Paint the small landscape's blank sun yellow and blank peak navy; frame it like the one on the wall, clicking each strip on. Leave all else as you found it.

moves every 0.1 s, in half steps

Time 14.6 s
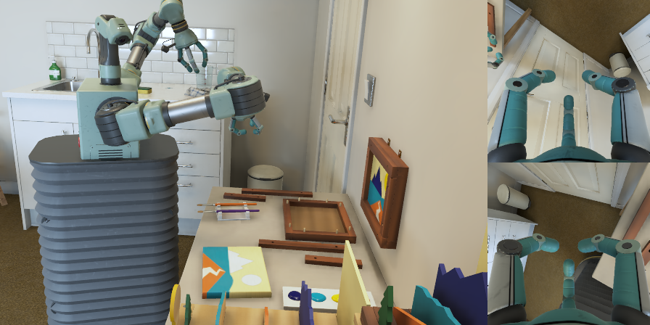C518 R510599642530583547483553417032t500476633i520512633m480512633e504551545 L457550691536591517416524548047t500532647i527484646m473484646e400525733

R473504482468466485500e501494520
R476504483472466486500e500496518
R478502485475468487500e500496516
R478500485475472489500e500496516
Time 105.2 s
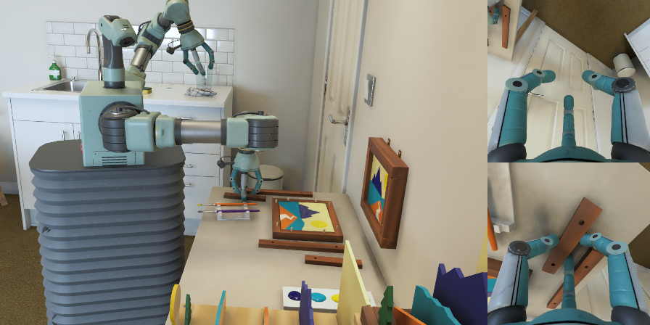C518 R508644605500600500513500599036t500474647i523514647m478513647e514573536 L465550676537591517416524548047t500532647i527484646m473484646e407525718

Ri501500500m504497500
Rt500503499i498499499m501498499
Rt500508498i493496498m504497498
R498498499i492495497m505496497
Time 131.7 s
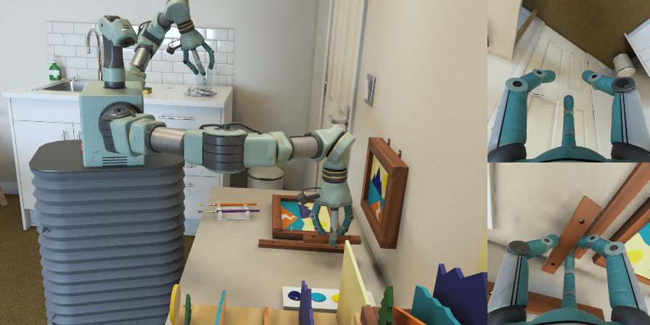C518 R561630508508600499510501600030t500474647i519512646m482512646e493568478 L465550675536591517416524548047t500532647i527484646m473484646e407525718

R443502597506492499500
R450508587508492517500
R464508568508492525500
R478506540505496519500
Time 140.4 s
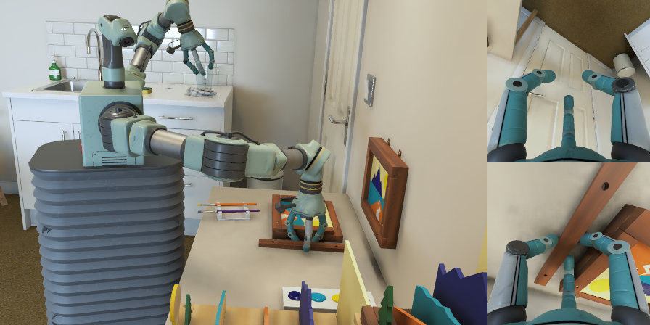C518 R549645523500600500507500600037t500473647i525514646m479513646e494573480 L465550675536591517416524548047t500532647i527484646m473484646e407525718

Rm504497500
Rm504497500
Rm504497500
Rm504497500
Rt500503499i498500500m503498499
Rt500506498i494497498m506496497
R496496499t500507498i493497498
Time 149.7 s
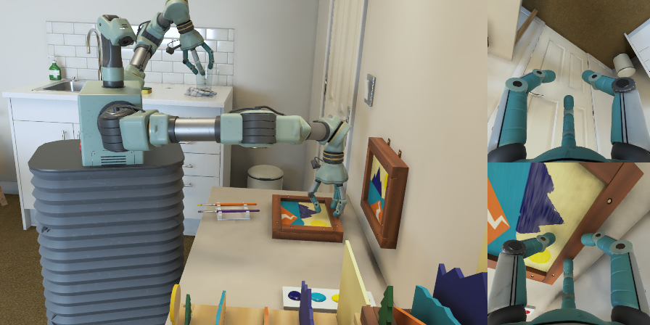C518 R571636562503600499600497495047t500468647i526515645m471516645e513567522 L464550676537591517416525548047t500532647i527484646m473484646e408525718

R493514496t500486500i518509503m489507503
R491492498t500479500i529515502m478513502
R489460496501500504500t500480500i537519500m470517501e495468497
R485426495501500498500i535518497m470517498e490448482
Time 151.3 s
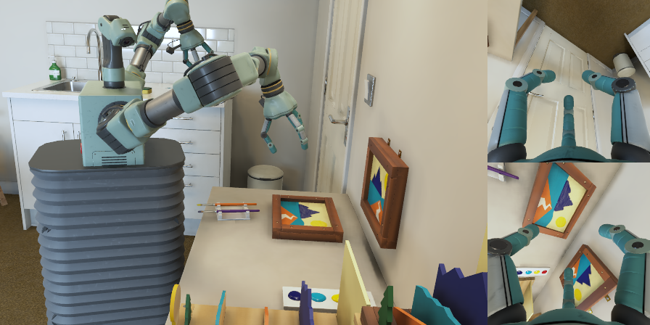C518 R538583556541591506591460494100t500443647i550529646m450529646e487533488 L464550675537591517416524548047t500532647i527484646m473484646e407525718

hold
hold
hold
R498496499
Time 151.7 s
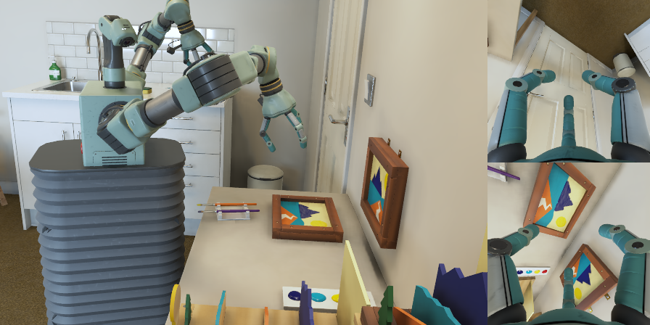C518 R538583556540591506591460494100t500443647i550529646m450529646e487533488 L465550675536592517416524548047t500532647i527484646m473484646e407525718

hold
hold
hold
hold
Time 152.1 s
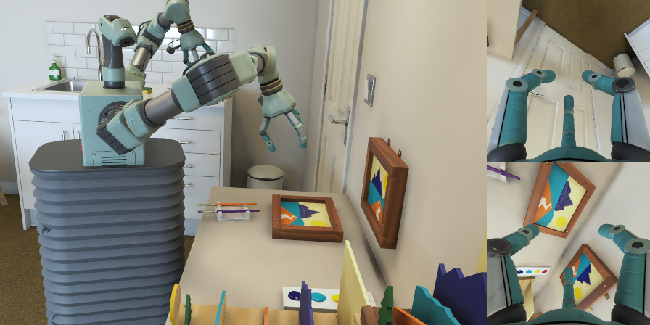C518 R538583556540591506591460494100t500443647i550529646m450529646e487533488 L465550675536591517416524548047t500532647i527484646m473484646e407525718

hold
hold
hold
hold
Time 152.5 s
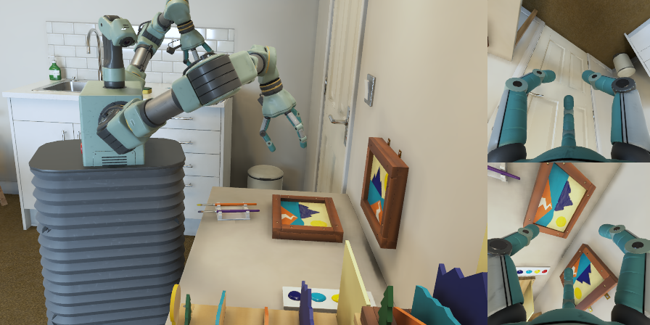C518 R538583556540591506591460494100t500443647i550529646m450529646e487533488 L465550675536591517416524548047t500532647i527484646m473484646e407525718

done
